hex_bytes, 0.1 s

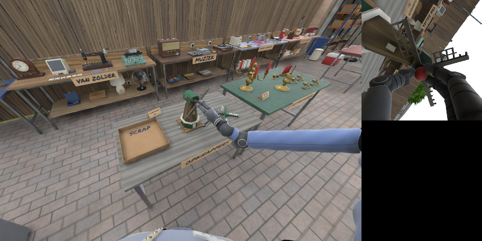R 131 495 691, -47 0 88, -43 -87 -23, 17, tips 0 -25 176, 15 13 177, -15 16 178. Base. Camera 771, 0 68 74, 100 0 0

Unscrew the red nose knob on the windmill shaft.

80080080080A8075AEFBA800800800800800800800800800800800800
